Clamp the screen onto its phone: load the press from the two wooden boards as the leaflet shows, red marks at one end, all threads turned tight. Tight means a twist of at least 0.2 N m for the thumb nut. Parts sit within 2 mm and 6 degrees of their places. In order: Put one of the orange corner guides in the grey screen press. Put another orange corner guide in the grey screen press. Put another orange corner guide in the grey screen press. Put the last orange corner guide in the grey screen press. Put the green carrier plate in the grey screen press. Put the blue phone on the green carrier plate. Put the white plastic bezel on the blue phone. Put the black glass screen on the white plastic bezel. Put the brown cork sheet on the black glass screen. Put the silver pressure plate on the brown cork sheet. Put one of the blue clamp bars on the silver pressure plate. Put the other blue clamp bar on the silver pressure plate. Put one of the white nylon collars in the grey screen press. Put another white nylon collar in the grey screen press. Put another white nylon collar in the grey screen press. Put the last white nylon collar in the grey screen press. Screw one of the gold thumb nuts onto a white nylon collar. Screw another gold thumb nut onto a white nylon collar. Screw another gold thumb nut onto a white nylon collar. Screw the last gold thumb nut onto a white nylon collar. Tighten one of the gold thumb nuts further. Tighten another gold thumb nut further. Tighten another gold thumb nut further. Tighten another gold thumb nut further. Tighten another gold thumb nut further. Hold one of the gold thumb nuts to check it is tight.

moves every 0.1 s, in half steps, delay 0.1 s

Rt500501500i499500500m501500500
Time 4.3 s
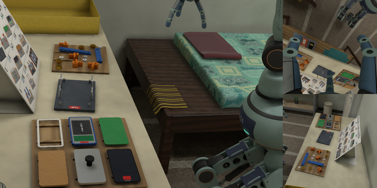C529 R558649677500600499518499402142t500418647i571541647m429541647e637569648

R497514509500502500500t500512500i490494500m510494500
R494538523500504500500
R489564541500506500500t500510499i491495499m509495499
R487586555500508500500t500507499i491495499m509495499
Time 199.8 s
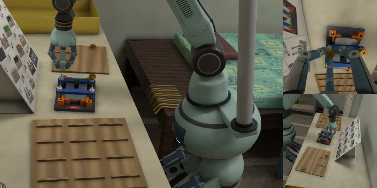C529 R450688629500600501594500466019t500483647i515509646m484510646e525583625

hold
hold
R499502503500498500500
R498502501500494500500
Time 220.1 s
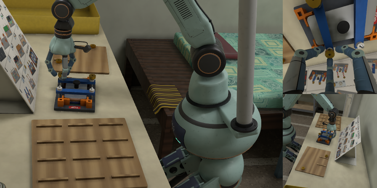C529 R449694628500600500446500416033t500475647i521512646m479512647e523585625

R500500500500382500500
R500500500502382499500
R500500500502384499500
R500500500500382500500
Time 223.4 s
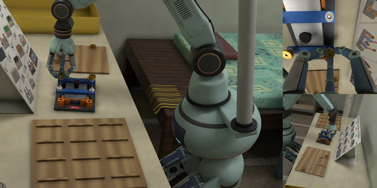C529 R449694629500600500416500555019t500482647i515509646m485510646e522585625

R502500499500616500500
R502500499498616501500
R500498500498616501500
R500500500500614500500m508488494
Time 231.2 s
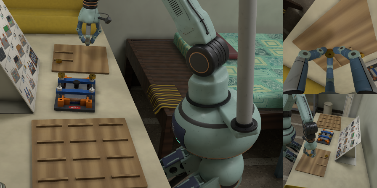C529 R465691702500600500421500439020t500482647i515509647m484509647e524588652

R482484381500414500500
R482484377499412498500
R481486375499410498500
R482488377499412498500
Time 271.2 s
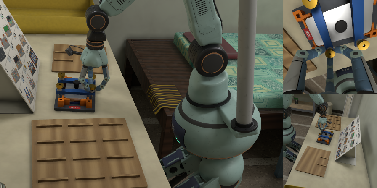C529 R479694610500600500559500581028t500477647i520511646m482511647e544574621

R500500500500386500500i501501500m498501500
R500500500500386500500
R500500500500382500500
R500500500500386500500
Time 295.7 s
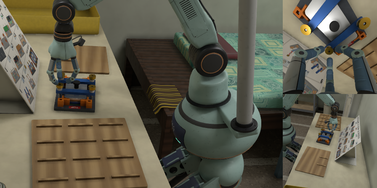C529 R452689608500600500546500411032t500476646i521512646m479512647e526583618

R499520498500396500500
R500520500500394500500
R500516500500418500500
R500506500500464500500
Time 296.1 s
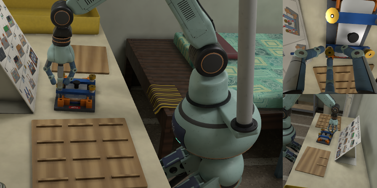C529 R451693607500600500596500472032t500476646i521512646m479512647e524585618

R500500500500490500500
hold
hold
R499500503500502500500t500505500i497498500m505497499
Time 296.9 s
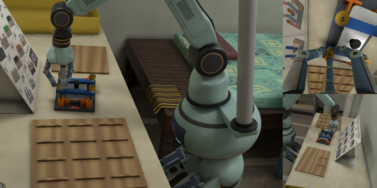C529 R451694608500600500598500482023t500481647i518510647m483510647e524585618

R500502500500596500500t500501500i499500500m501499500
R500502500500612500500t500505498i495498498m504496498
R498500501500616500500t500509496i492496496m508492495
R498500501500618500500t500510495i489494494m511490493
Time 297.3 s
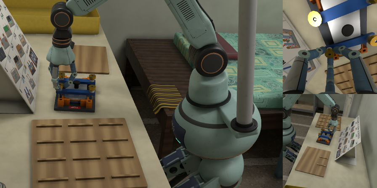C529 R451694608500600500563500422021t500481647i516509647m485511647e524585618

R500500500500616500500t500509496i490494495
R500500500500616500500m510490494
R501500502500616500500m509490494
R501500502500614500500
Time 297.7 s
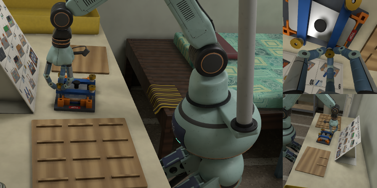C529 R451694608500600500480500402020t500482646i515509646m485510646e524585618

R501500502500616500500
R501500502498618501500
R501500502498616501500
R501500502500616500500
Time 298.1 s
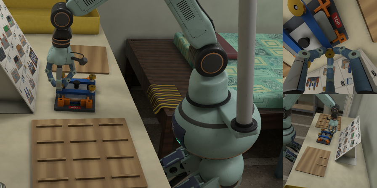C529 R451694608500600500412500453020t500482646i515509646m485510646e524585618

R500500500500616500500
R500500500500616500500
R501500502500618500500i491494495m509489494
R503500501498618501500
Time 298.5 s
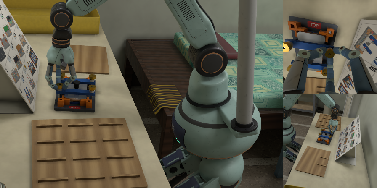C529 R451694608500600500407500538020t500482646i515509646m485510646e523585618

R502500499498616501500
R500500500500616500500
R500500500500616500500
R502500499498614501500
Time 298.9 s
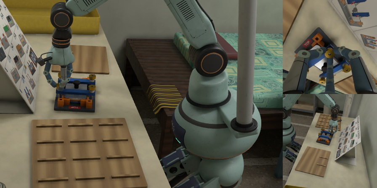C529 R451694608500600500470500595020t500482646i515509646m485509646e523585618

R502498499498618501500
R500498500500616500500
R499500498500616500500i492495496m508489494
R499500498500618500500
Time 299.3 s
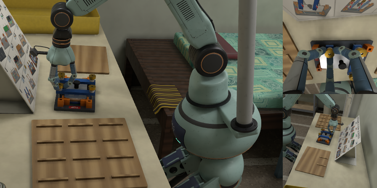C529 R451694608500600500555500584020t500482646i515509646m485509646e524585618

R500500500500606500500
R500500500500566500500
R500498500500522500500
hold
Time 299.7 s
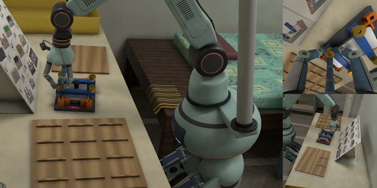C529 R451694608500600500593500536020t500481646i515509646m484509646e524585618

hold
R499500498500492500500t500507497i494496497m507492496
R499500498500478500500t500502499i498499499m502497499
R500500500500440500500t500499500i501500500m499501500
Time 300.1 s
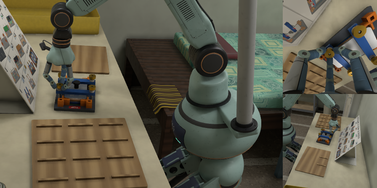C529 R451694608500600500592500540020t500481646i515509646m484509646e524585618

R500500500500404500500t500497500i503501500m497502500
R500500500500388500500t500495500i505501500m496503500
R500500500500382500500
R500500500500384500500
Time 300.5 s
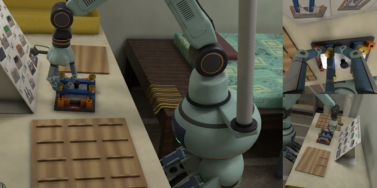C529 R451694608500600500542500591028t500477647i519511646m481511647e524585618

R500500500500386500500
R500500500500382500500i501501500m499501500
R500500500500382500500
R500500500500384500500
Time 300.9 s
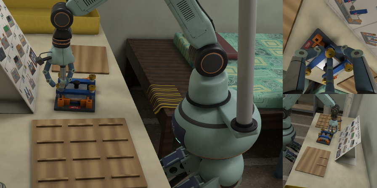C529 R451694608500600500457500590032t500476647i520512646m479512647e524585618

R500500500500384500500
R500500500500382500500
R500500500502382499500
R500500500503384501500
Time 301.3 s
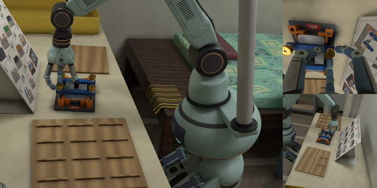C529 R451694608500600500403500524032t500476647i521512646m479512647e524585618

R500500500500384500500
R500500500500384500500
R498500501500382500500
R500500500502384499500
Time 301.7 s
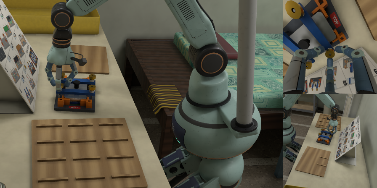C529 R451694608500600500421500439032t500476647i521512646m479512647e524585618

R500500500502386499500
R500500500500386500500
R500500500500386500500
R500500500500382500500
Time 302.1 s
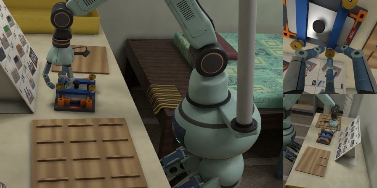C529 R451694608500600500495500400032t500476647i521512646m479512647e524585618

R500500500502382499500
R500500500502386499500
R500500500500384500500
R500500500500382500500
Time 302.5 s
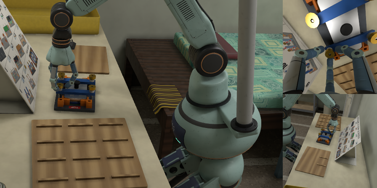C529 R451694608501600500575500434032t500476647i521512646m479512647e523585618

R500500500500394500500
R500500500500432500500
R500500500500476500500
hold
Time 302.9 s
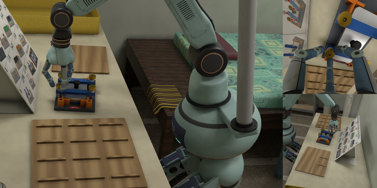C529 R451694608501600500600500491032t500476647i521512646m479512647e523585618

hold
R500500500500504500500t500505500i496498500m504497500
R500500500500506500500
R500500500500510500500t500505500i496498500m505497500
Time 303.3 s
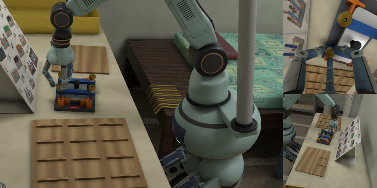C529 R451694608501600500599499489028t500478647i519511646m481511647e523585618

R500500500500522500500t500505500i496498500m505497500
R500500500500556500500t500503500i496498500m505497500
R500500500500590500500t500502499i498499499m503498498
R500500500500606500500t500505497i494496497m506495496
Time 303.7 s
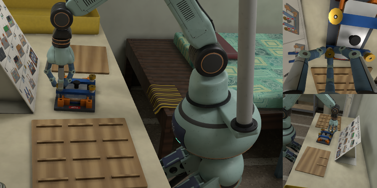C529 R451694608501600500591500459021t500481647i516510647m485510648e523585618

R500500500500606500500t500509496i491495495m509491494
R500500500500606500500t500510496i490495495m509490494
R501500502500608500500t500507497i494498497m505492496
R501500502500608500500
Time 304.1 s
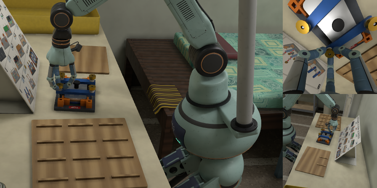C529 R451694608500600500533500406020t500482647i516509646m486511646e523585618

R500500500500608500500i494497497m505491496
R500500500500610500500t500508497i492497497m506490496
R501498502498610501500t500507497i493498497m505490496
R501498502498606501500t500506497i494498497m504491496
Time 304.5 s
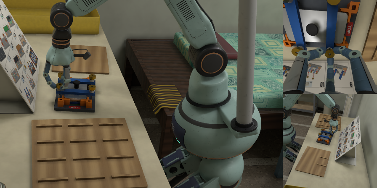C529 R451694608500600500454500411020t500482647i516509646m485510646e523585618

R500500500500610500500
R502500499500608500500t500507497i493497497m506490496
R501498497500606500500t500508497i490496496m508495497
R501498497498610501500t500508496i489496495m509495496
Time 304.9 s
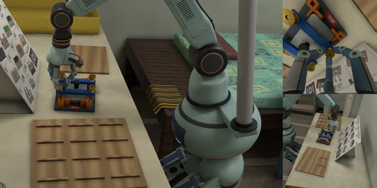C529 R451694608500600500404500474020t500482646i517509646m484506646e523585618

R499500498498608501500
R499500498500608500500
R499498498500608500500
R499498498498608501500
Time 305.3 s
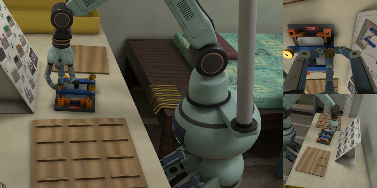C529 R451695608501600500415500552019t500482646i516509646m484507646e523585618

R499500498498610501500
R497500499500608500500
R497498499500606500500t500508497m509495496
R497498499499608503500
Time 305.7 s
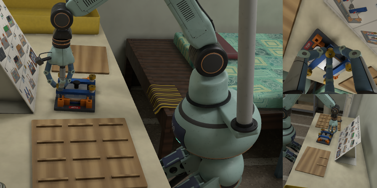C529 R451695608501600500480500598019t500482646i517508646m485507646e523585618

R498500501499604503500
R500500500500566500500
Ri487502496m508489495
hold
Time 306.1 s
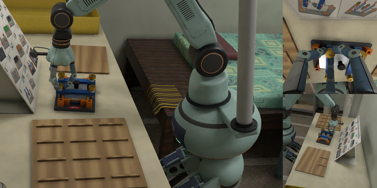C529 R451694608500600500538500593019t500483646i518505646m486512646e523585618

Ri486504496m507488495
Rt500505498i491499497m506493497
R501500502500494500500t500502499i496501499m502497499
R501500502500482500500t500499500i501500500m499500500
R500500500500454500500t500497500i503502500m497502500
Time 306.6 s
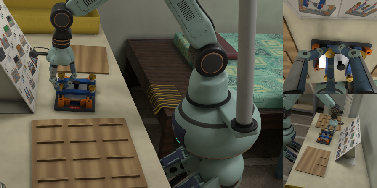C529 R451694608500600500534500594020t500482646i518505646m486512647e523585618

R500500500500430500500t500495500i504503500m496503500
R500500500500418500500
R500500500500418500500i501502500m497501500
R500500500500418500500t500499500i500503500m497499500
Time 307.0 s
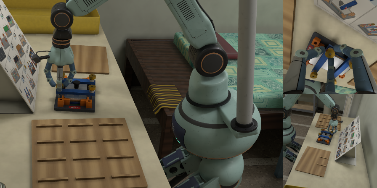C529 R451694608500600500483500598030t500477646i522507646m482514647e524585618

R500500500500422500500t500499500i499503500
R500500500500452500500i500503500m498499500
Rt500499500m499499500
R498500501500498500500
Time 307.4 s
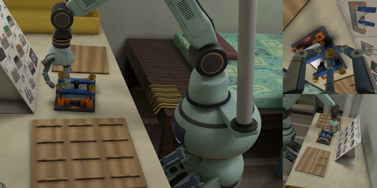C529 R451694608500600500442500581032t500476646i521511646m479513647e524585618

hold
R500500500t500504500i496499500m504497500
hold
Rt500504500m504497500
Rt500504501i497498501m505497500
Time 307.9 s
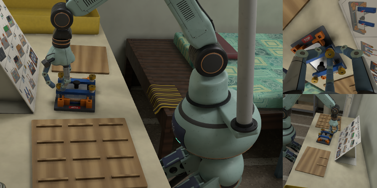C529 R451694608500600500441500581027t500479646i519511646m481511647e524585618

Rt500504501i497498501m505498500
Rt500499500i496498500m501500500
Rt500504498i496498498m505497498
Rt500510496i490494495m512493494
